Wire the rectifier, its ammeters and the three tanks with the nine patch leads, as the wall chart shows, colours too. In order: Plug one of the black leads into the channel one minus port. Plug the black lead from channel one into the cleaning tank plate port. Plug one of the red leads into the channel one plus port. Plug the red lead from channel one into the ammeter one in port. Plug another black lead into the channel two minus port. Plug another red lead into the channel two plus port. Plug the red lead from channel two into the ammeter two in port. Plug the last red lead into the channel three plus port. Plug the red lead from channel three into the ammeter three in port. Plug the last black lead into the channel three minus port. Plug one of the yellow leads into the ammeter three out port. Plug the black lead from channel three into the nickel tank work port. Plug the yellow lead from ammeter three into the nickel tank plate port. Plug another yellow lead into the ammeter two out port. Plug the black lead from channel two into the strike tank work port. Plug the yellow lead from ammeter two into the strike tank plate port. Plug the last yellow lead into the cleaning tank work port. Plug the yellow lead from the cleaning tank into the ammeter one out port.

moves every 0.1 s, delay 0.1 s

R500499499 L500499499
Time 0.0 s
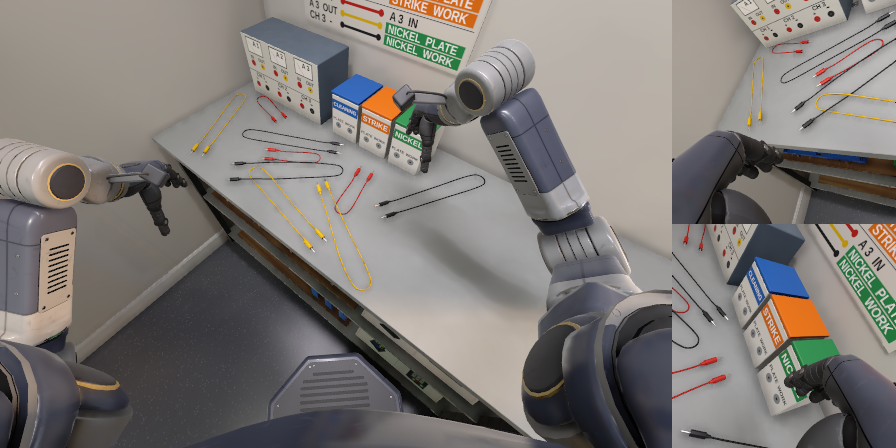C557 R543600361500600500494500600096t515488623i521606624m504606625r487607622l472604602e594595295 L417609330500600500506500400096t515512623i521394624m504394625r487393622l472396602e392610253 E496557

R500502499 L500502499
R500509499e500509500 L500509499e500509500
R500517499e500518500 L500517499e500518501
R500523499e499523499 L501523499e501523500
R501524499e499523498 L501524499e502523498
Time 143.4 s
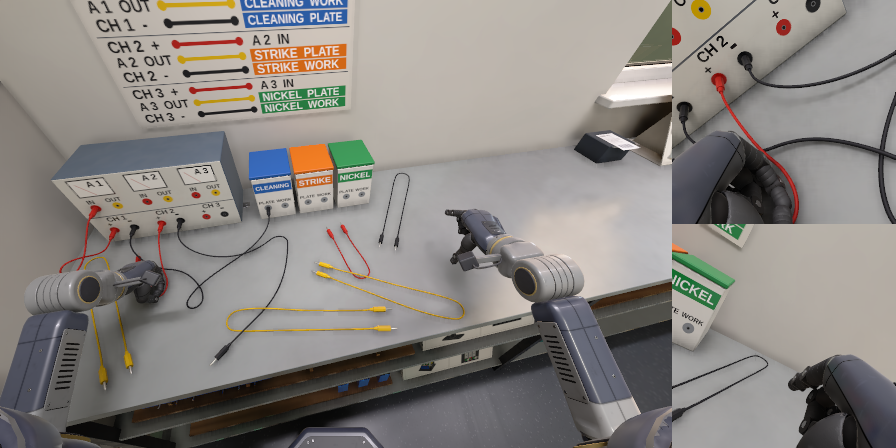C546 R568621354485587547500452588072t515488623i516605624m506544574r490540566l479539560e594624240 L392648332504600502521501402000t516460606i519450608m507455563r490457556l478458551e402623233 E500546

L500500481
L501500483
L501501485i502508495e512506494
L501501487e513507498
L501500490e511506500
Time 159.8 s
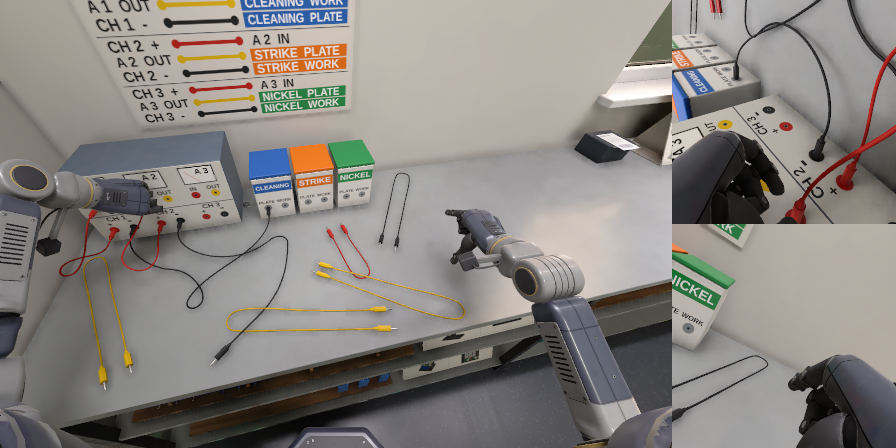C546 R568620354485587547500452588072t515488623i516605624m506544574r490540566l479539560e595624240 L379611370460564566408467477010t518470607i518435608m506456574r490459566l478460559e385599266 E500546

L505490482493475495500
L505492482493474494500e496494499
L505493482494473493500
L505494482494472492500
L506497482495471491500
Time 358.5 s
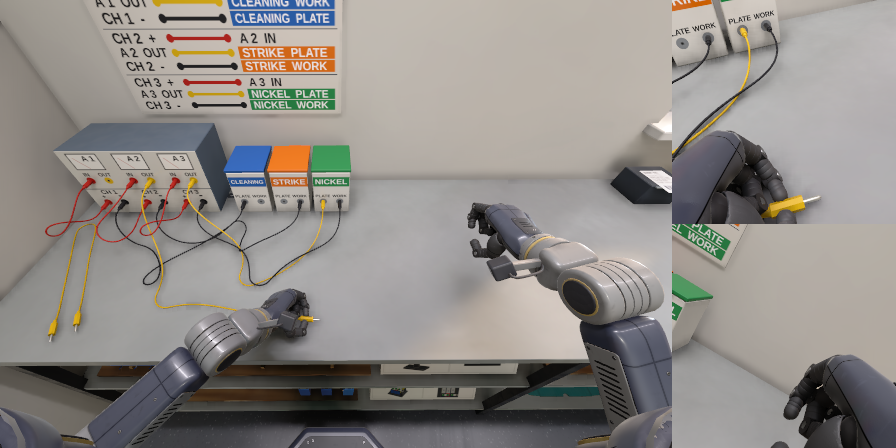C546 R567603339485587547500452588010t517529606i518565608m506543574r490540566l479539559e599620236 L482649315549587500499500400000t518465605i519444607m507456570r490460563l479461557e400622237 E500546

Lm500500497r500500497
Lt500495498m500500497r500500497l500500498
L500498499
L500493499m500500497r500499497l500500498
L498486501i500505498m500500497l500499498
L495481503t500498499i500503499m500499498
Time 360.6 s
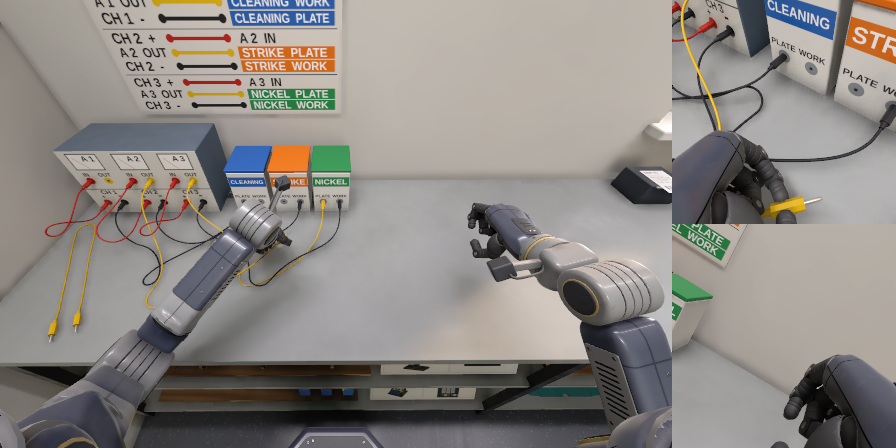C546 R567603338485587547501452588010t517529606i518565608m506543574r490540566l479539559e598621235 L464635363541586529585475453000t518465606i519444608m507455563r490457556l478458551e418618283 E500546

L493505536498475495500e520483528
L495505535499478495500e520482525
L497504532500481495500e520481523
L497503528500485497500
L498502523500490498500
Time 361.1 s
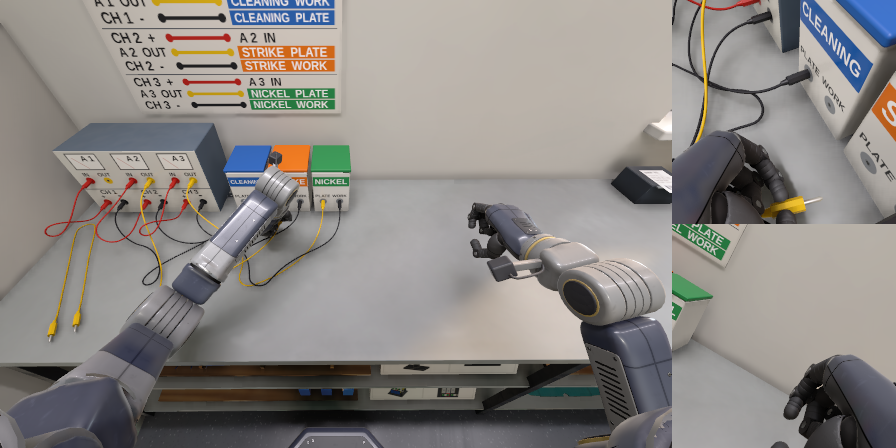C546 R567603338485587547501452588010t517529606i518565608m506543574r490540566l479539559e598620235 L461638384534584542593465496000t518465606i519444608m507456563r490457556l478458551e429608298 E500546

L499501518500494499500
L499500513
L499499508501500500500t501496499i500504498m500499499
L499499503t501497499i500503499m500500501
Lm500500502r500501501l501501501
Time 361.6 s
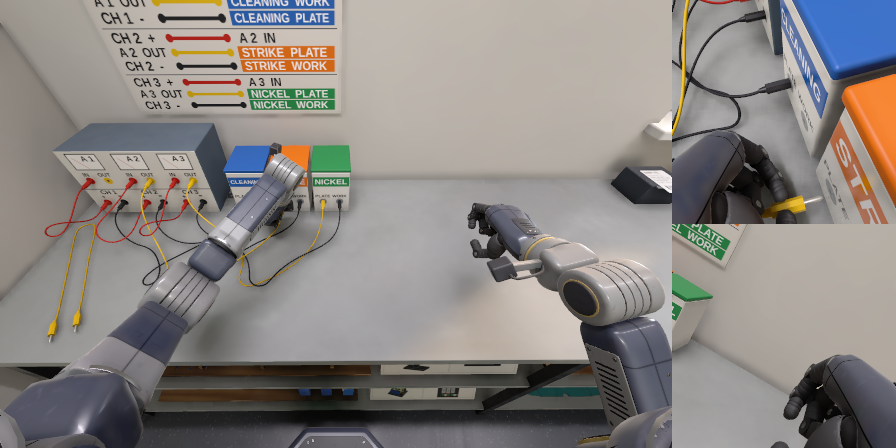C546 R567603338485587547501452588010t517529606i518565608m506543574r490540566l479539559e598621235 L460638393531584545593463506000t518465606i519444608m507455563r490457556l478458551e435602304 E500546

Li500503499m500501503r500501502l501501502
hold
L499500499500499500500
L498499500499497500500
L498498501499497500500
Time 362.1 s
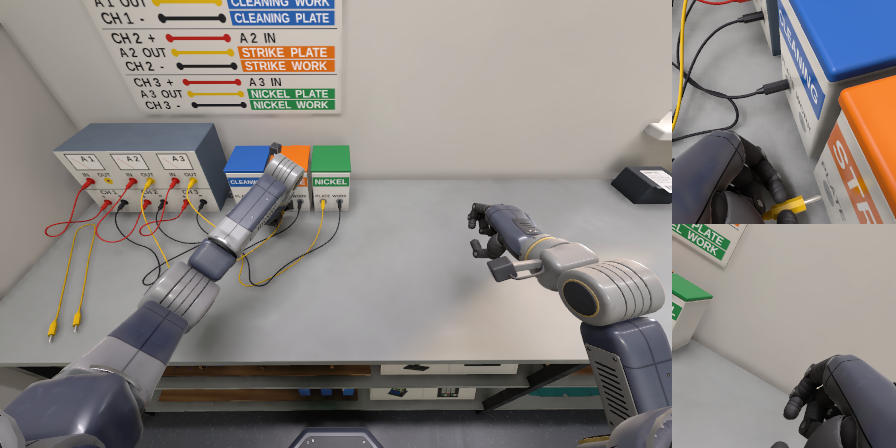C546 R567603338485587547501452588010t517529606i518565608m506543574r490540566l479539559e598620235 L460639394530583546593463506000t519465606i519444608m507456566r490458558l479459553e435602304 E500546

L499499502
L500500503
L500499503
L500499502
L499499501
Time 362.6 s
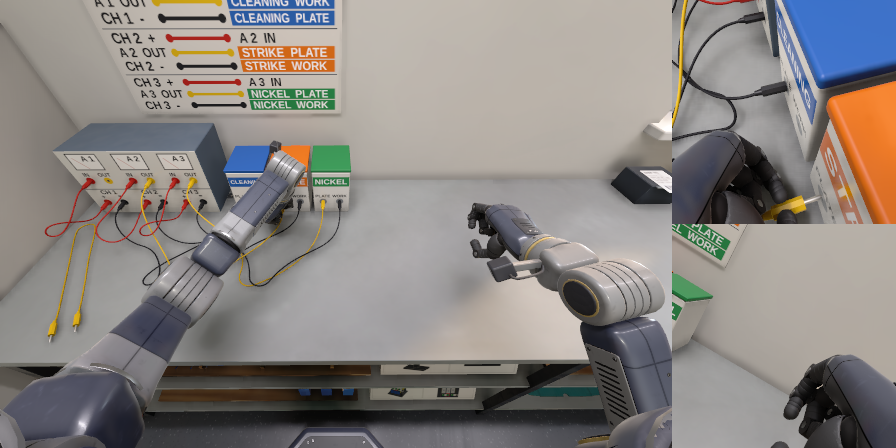C546 R567603338485587547501452588010t517529606i518565608m506543574r490540566l479539559e598620235 L460638396529584546592463509000t519465606i519444608m507456566r490458559l479459553e437600306 E500546

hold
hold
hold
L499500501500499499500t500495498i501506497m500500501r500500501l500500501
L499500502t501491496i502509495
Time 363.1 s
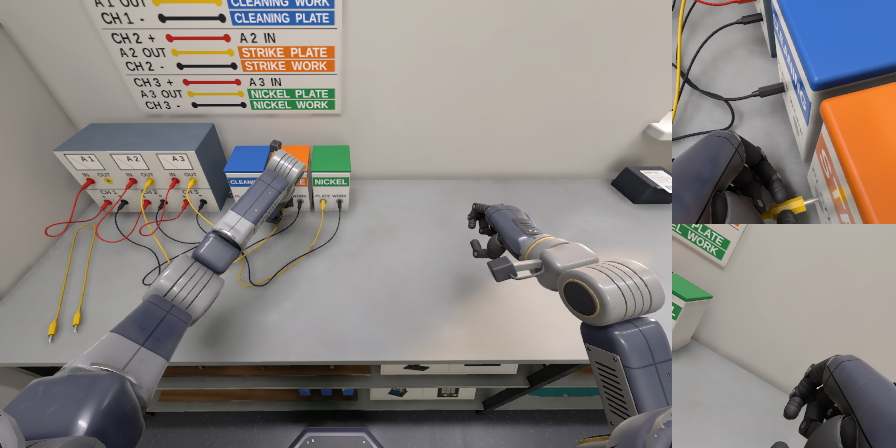C546 R567603338485587547501452588010t517529606i518565608m506543574r490540566l479539559e598620235 L460638396529584546593463509000t519465606i519444608m507456566r490458559l479459553e437600306 E500546

L500499502t501489494i502511493m500500499r500500499l500500499
L500499502t501488494i502512492m500499498r500499498
L499499503t502485492i503514490l500499498
L499498504500500500500t502483491i503516489m500499498r499499498l500499498
L501497504t503481489i501518487
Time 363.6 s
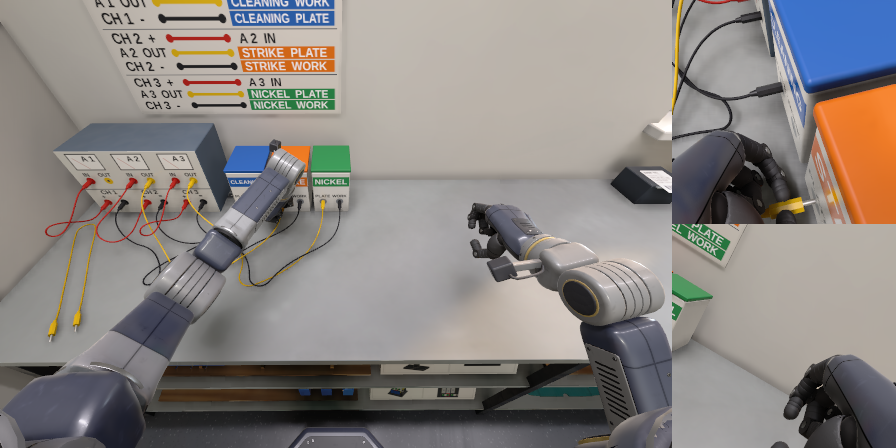C546 R567603338485587547501452588010t517529606i518565608m506543574r490540566l479539559e598621235 L459639397529584546592462510000t517465606i521444608m507455565r490457558l478459552e438599307 E500546

L499499503t505479487i504519485
L499500503t505477485i505521483m500500499
hold
L498499503
L498499505
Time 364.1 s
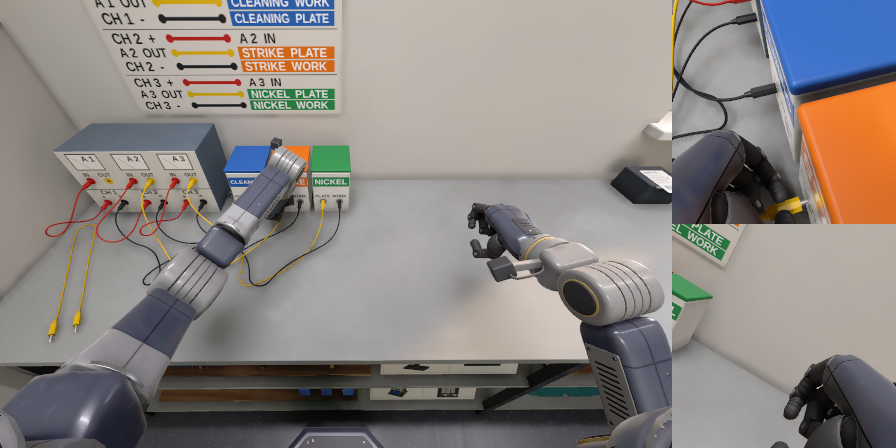C546 R567603338485587547501452588010t517529606i518565608m506543574r490540566l479539559e598621236 L460638399529584546592463510000t517465606i519444608m507455563r489457556l478458551e439597308 E500546

L498499506
L498500506
L498500507
L498500507
L498499507
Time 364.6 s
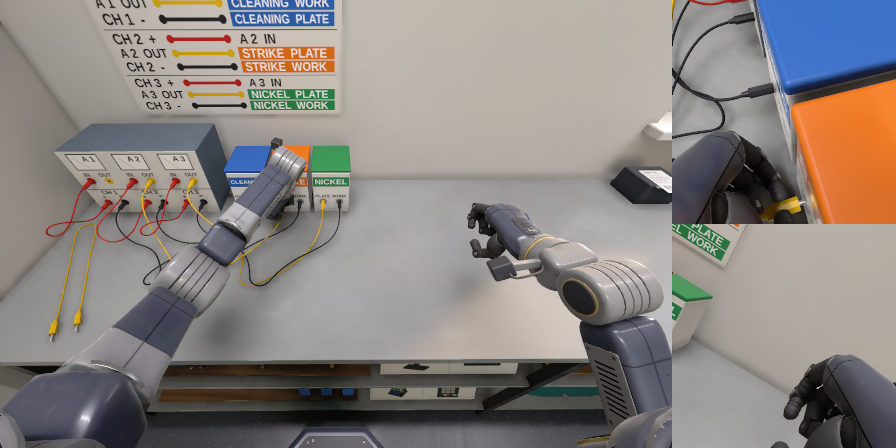C546 R567603339485587548501452588010t517529606i518565608m506543574r490540566l479539559e598621236 L460639400529584545592463510000t516464606i519444608m507455563r489457556l478458551e440596309 E500546

L498498507
hold
hold
hold
L498499501
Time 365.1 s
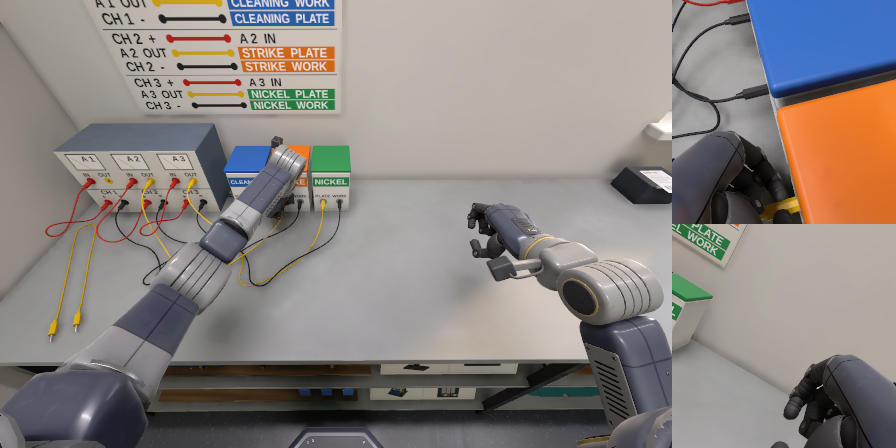C546 R567603339485587547501452588010t517529606i518565608m506543574r490540566l479539559e598621236 L460638401529584545592463510000t516464605i519444608m507455563r489457556l478458551e441595309 E500546

L498499498
L498499496
L498499495
hold
hold
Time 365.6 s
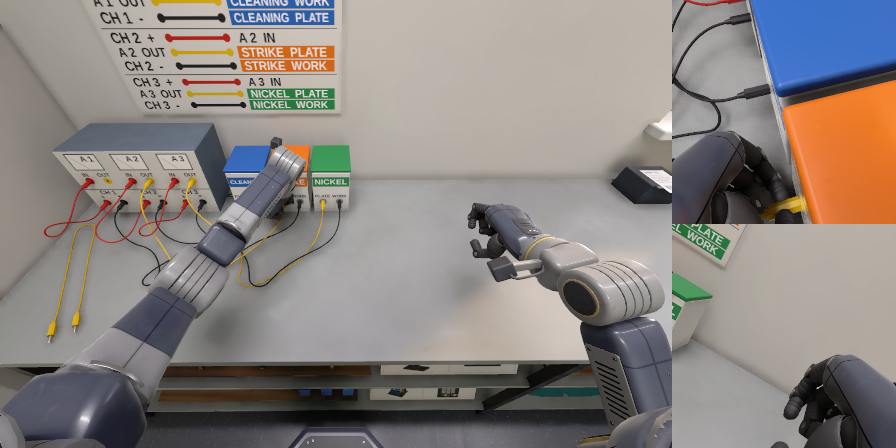C546 R567603338485587547501452588010t517529606i518565608m506543574r490540566l479539559e598620235 L460638400530584546592462509000t517464606i519444608m507455563r489457556l478458551e439596307 E500546

L499498496t503478485i505521484r500500499
hold
L499499498500500500500
hold
L499499498
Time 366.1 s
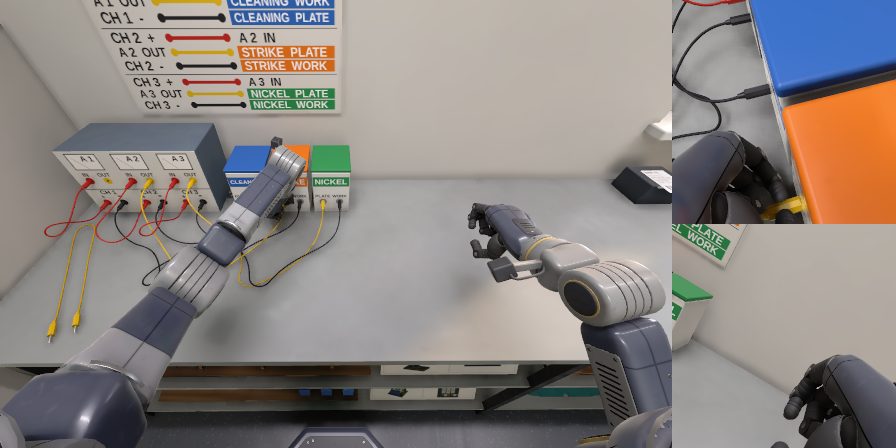C546 R567603338485587547501452588010t517529606i518565608m506543574r490540566l479539559e598621235 L460638400530584546592463509000t517464606i519445609m507455563r490457556l478458551e439596307 E500546

hold
L499499499
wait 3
Lt503479486i505520484
Lt501489494i502511494
Lt500501500i500501500
Lt500502500i500498500
Lt501503500i500497500
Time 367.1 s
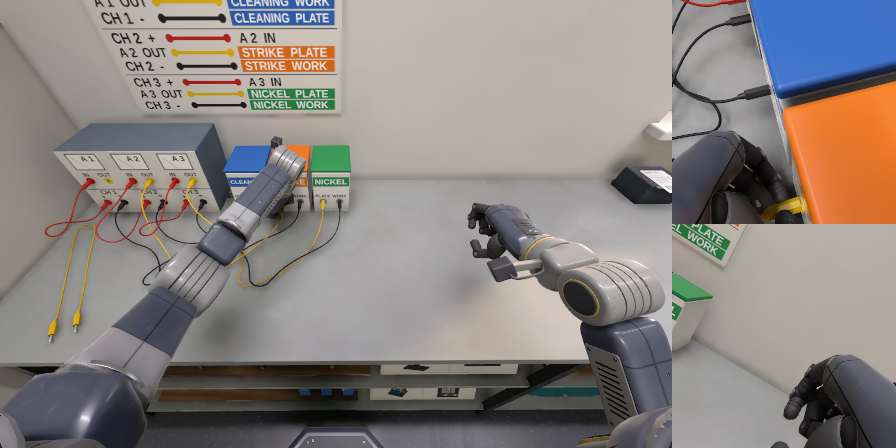C546 R567603338485587547501452588010t517529606i518565608m506543574r490540566l479539559e598621235 L460638400529584546592463509001t517465606i518444609m507455563r490457556l478458551e440596308 E500546

Lt500504500i499496499
Lt500506501i499493499m500501503r500501502l500501502
Lt500502500i499495499m500501506r500501504l501502503
Lr501503505l501502506
Lm500500506r500501506l501501503
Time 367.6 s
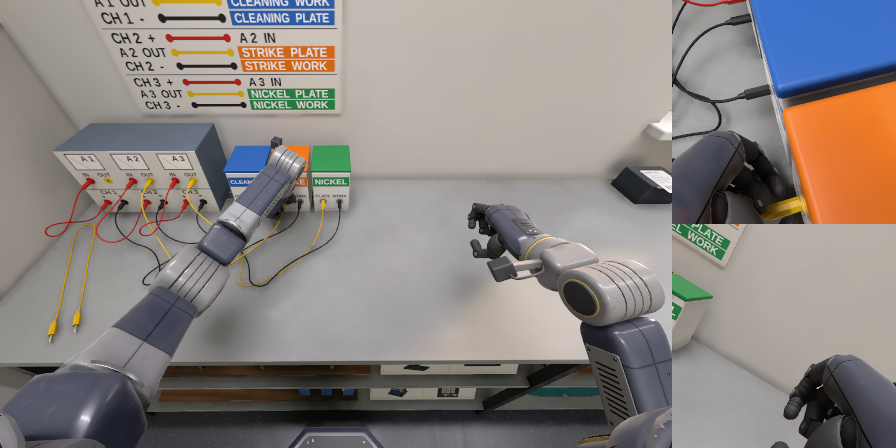C546 R567603338485587547501452588010t517529606i518565608m506543574r490540566l479539559e598621235 L460638400529584546592463509009t517470607i518437608m507456567r490458558l478460553e440596308 E500546

Lm500500506l500500502
Lr500500504l500500502
Lr500500502
Lt500501500i500499500r500500502
L499495493t500502500l500500502
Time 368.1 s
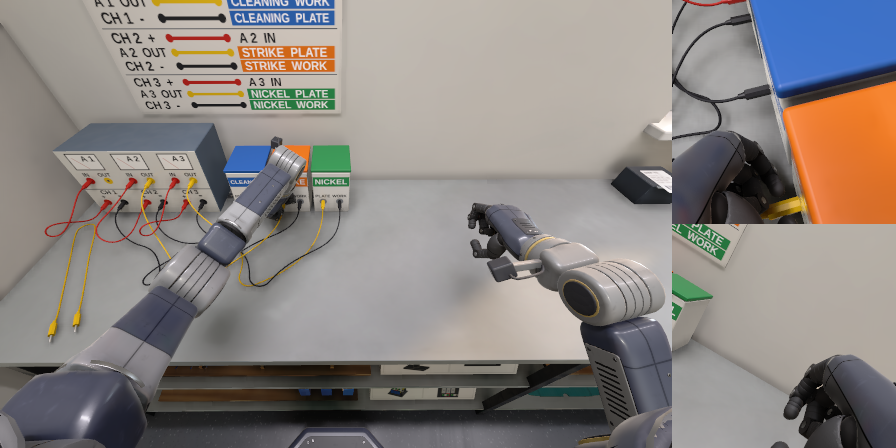C546 R567603338485587547501452588010t517529606i518565608m506543574r490540566l479539559e598621235 L460638400529584546592463509008t517470606i518436608m507456574r490460565l478460558e440596308 E500546

L499489485i500499500r500500501
L498482476500504502500t500501500
L497477467498510505500l501500501
L495476463497517509500
L494478463497524513500e473509487
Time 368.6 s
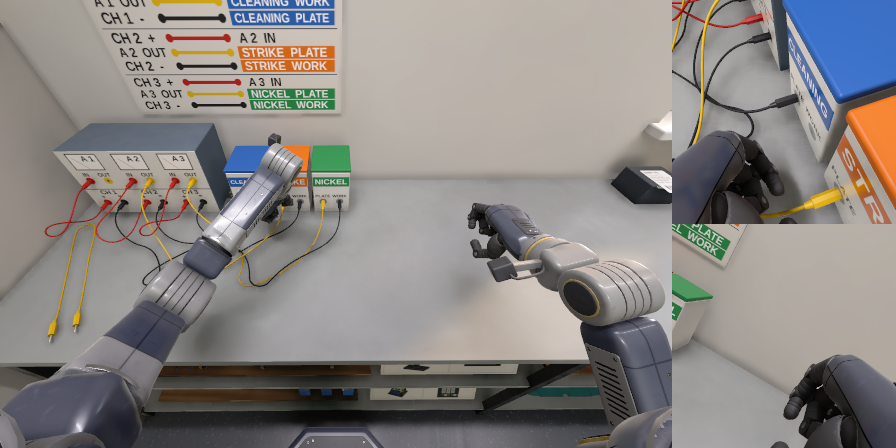C546 R567603338485587547500452588010t517529606i518565608m506543574r490540566l479539559e598621235 L459630388529586541595468500010t517471606i518435608m507456574r490460566l478461559e433601304 E500546

L492481465498527515500e470506486
L489484468498528515500
L487485471499528515500
L486485473501527515500
L485485474503527514500e468503478
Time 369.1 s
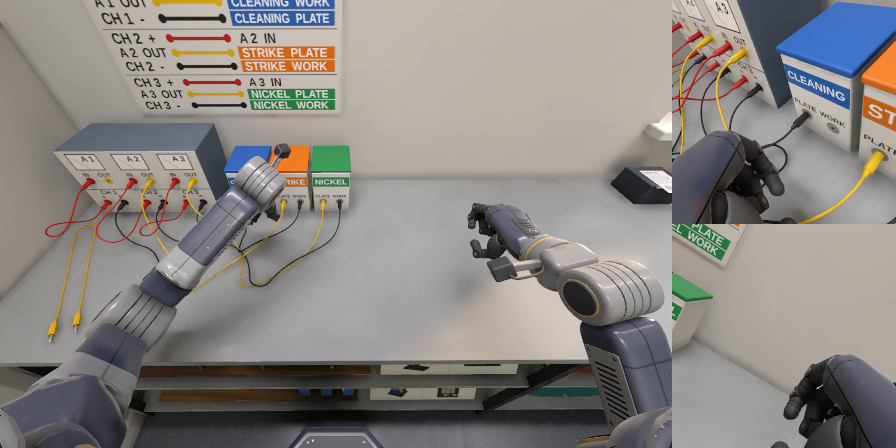C546 R567603338485587547501452588010t517529606i518565608m506543574r490540566l479539559e598621235 L453621370521594527588494452010t517471606i518435608m507456574r490460566l479461560e418606295 E500546

L484485475505527514500e466502474
L484484476506526513500e467502469
L484483476507526512500e469503464
L484483476509526512500e470504458
L483482476510525511500e471505451
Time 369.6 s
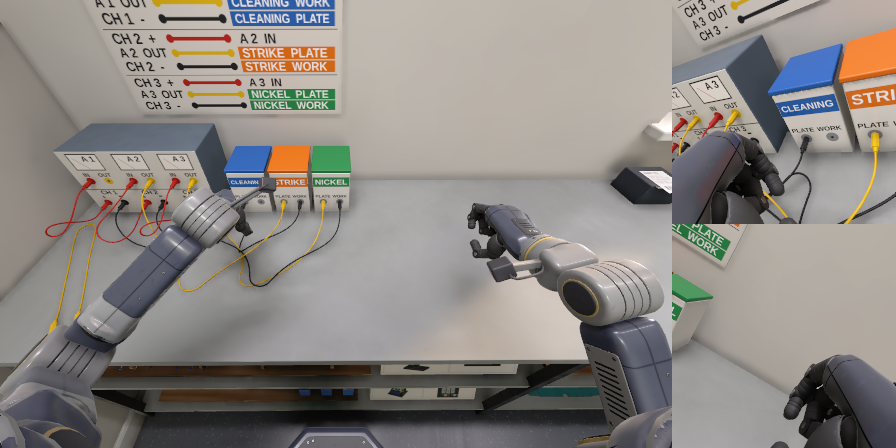C546 R567603338485587547501452588010t517529606i518565608m506543574r490540566l479539559e599621235 L443611355509594532546524415010t517471606i518435608m507456574r490460566l479461560e396608275 E500546

L482482475511524509500e476504444
L482483474511523507500e480503438
L483485474510520505500
L484490476508516504500
L487496481506511502500
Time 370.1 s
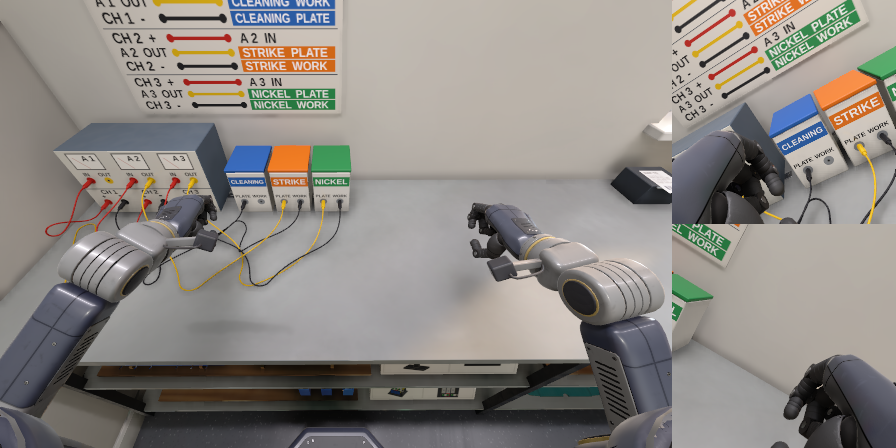C546 R567603339485587547500452588010t517529606i518565608m506543574r490540566l479539559e599620236 L435602344512589545509544411010t517471606i518435608m507456574r490460566l479461560e388609249 E500546

L490501486504507501500
L494502491
hold
hold
hold
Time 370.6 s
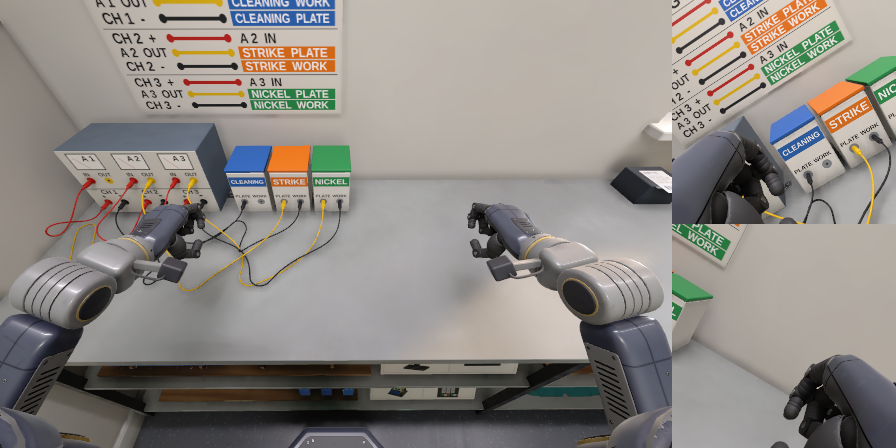C546 R567603339485587547500452588010t517529606i518565608m506543574r490540566l479539559e599620236 L431603339515587548500548412010t517471606i518435608m507456574r490460566l479461560e388610233 E500546

B501502503
B502506512
B504512524
B506517536
B507523547
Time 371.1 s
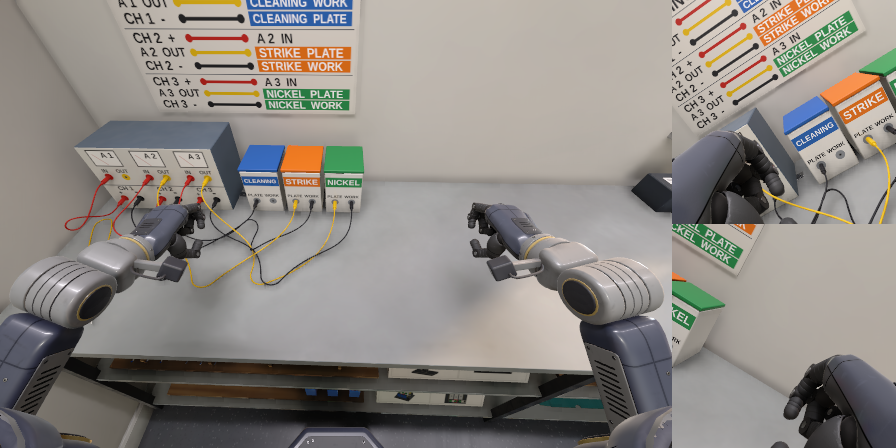C546 R567603339485587548501452588010t517529606i518565608m506543574r490540566l479539559e599620234 L431602339514587548500548412010t517471606i518435608m507456574r490460566l479461560e388610235 E500546

B508527556
B509531563
B510534569
B510536573
B510536575
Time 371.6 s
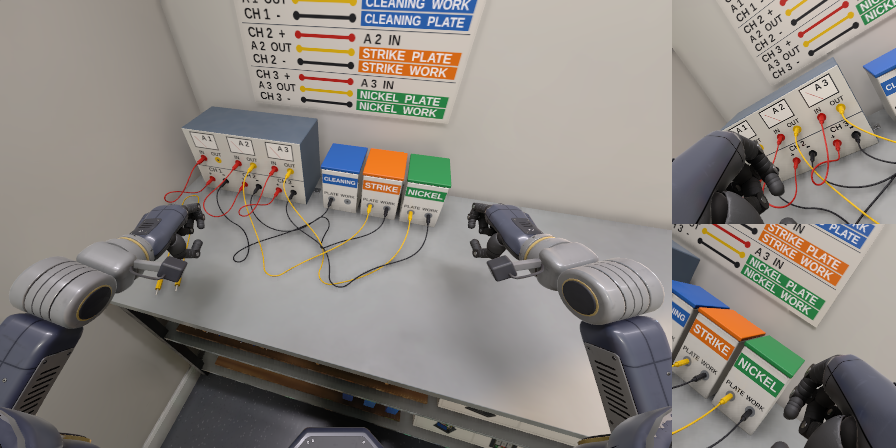C546 R567603339485587547501452588010t517529606i518565608m506543574r490540566l479539559e601620232 L431603339514587548500548412010t517471606i518435608m507456574r490460566l479461560e390610235 E500546

B510536575
B510536573
B510534568
B509530562
B508526554
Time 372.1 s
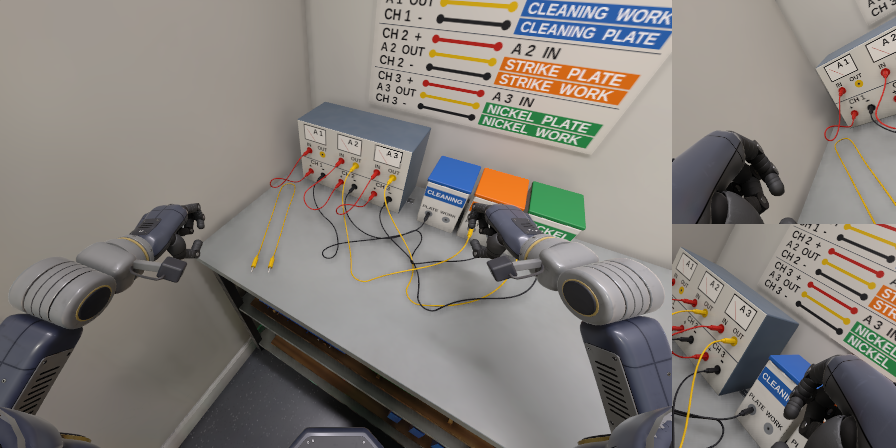C546 R567603338486587547500452588010t517529606i518565608m506543574r490540566l479539559e601620232 L432603339515587548500548412010t517471606i518435608m507456574r490460566l479461560e390610235 E500546

B506522545
B505517535
B504511523
B502505511
hold
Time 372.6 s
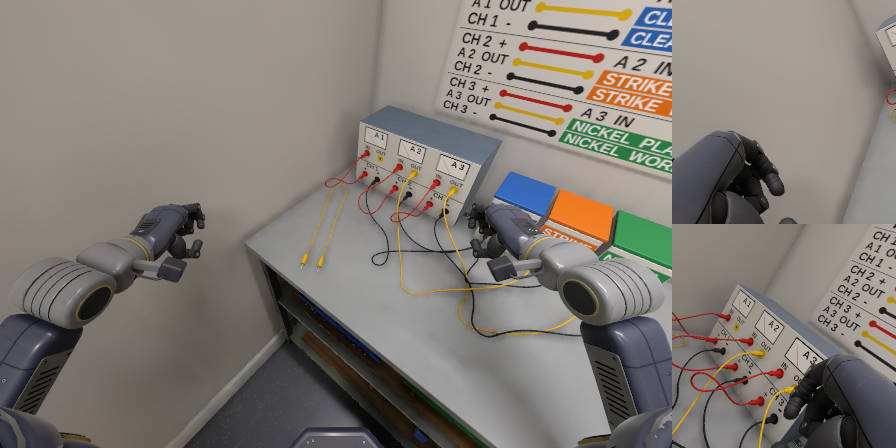C546 R567603338486587547500452588010t517529606i518565608m506543574r490540566l479539559e600620235 L432603339515587548500548412010t517471606i518435608m507456574r490460566l479461560e389610233 E500546

hold
hold
hold
hold
hold
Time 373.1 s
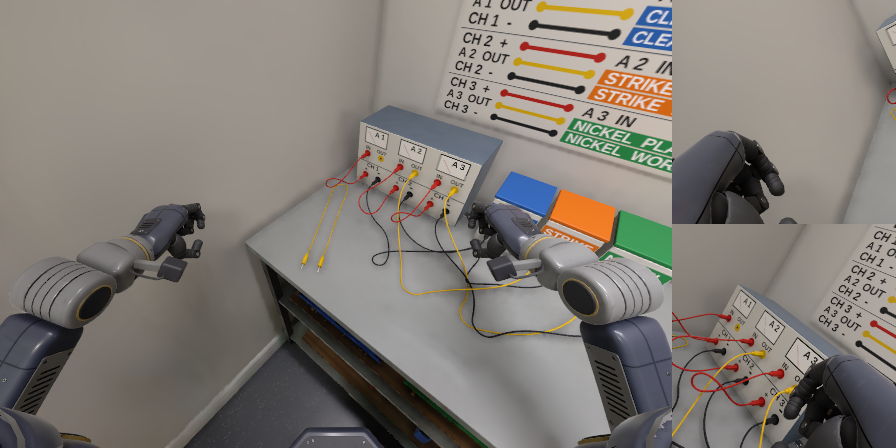C546 R567603339485587547500452588010t517529606i518565608m506543574r490540566l479539559e599620236 L431603339515587548500548412010t517471606i518435608m507456574r490460566l479461560e388610233 E500546

hold
R491504502499498501500
R480509506498494501500
R470514510496489502500
R461518513493483504500
